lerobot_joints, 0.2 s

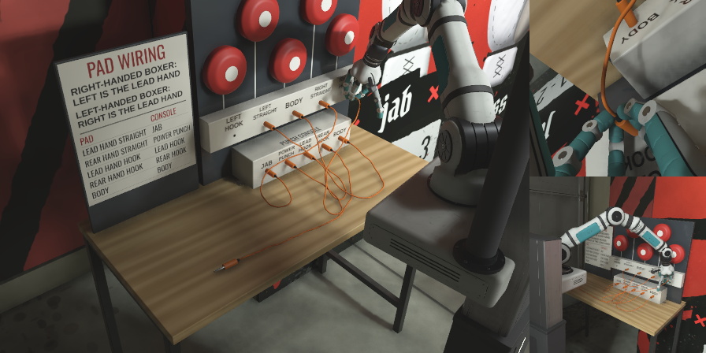R joints 42 49 75 18 40 -46, 632 -440 179, 34 -4 -94, 93 -12 34, 91, tips 0 -119 127, 8 1 146, 12 15 151, -15 17 152, -10 -3 147. Torso joints 761. Base. Camera -245 955 942, 56 -61 -56, -73 -68 1
{"j1.pos": 41.6, "j2.pos": 48.8, "j3.pos": 75.4, "j4.pos": 17.8, "j5.pos": 40.3, "j6.pos": -46.3, "grip.pos": 58, "thumb_x.pos": 0.0, "thumb_y.pos": -118.7, "thumb_z.pos": 127.0, "index_x.pos": 8.4, "index_y.pos": 1.2, "index_z.pos": 145.7, "middle_x.pos": 12.3, "middle_y.pos": 14.7, "middle_z.pos": 150.8, "ring_x.pos": -14.9, "ring_y.pos": 17.4, "ring_z.pos": 151.6, "little_x.pos": -10.4, "little_y.pos": -2.8, "little_z.pos": 146.7, "t1.pos": 761.1, "forward.pos": 0.0, "left.pos": 0.0, "turn_left.pos": 0.0}

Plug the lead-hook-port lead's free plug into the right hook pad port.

{"j1.pos": 41.6, "j2.pos": 48.7, "j3.pos": 75.5, "j4.pos": 17.8, "j5.pos": 40.4, "j6.pos": -46.3, "grip.pos": 48, "thumb_x.pos": 0.0, "thumb_y.pos": -118.7, "thumb_z.pos": 126.9, "index_x.pos": -1.7, "index_y.pos": 8.8, "index_z.pos": 138.1, "middle_x.pos": 3.3, "middle_y.pos": 8.4, "middle_z.pos": 146.7, "ring_x.pos": -2.8, "ring_y.pos": 9.0, "ring_z.pos": 146.4, "little_x.pos": -4.9, "little_y.pos": -2.7, "little_z.pos": 143.9, "t1.pos": 761.1, "forward.pos": -0.1, "left.pos": 0.0, "turn_left.pos": 0.0}
